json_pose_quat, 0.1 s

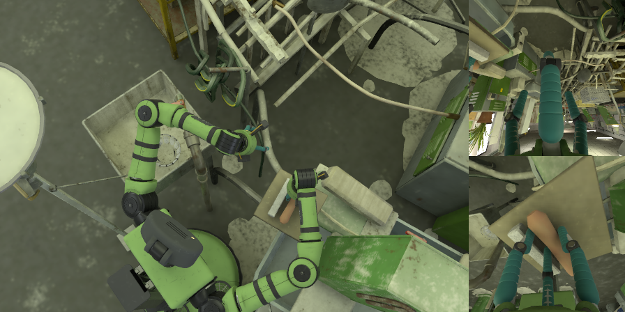R 520 -73 1179, 0 0 -100, 38 -92 0, 44. L 507 146 1262, 50 -2 -87, -36 91 -23, 82. Camera 126 -215 2808, 18 23 -96, 79 -61 1
{"right": {"position": [0.520, -0.073, 1.179], "rotation": [0.000, -0.981, -0.194, 0.002], "gripper": 0.044}, "left": {"position": [0.507, 0.146, 1.262], "rotation": [0.249, -0.207, 0.944, -0.066], "gripper": 0.082}}

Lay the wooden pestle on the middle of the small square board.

{"right": {"position": [0.520, -0.073, 1.171], "gripper": 0.035}}
